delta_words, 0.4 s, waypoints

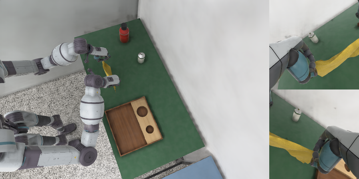R -113 1200 470, -1 100 0, 92 1 38, 0, tips 25 51 132, 28 69 134, 8 56 79. L -198 1199 675, -1 100 0, -92 -1 -39, 0, tips 24 -52 132, 27 -70 135, 9 -56 78. Base. Camera 1387, 3 94 34, 100 -4 0

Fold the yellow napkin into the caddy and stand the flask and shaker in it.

R right 13 up 8 near 102 tipaway 0t501508496i501493496m500500500 L right 15 up 7 near 100 tipaway 0t502492496i501508495m500500500 B500500500
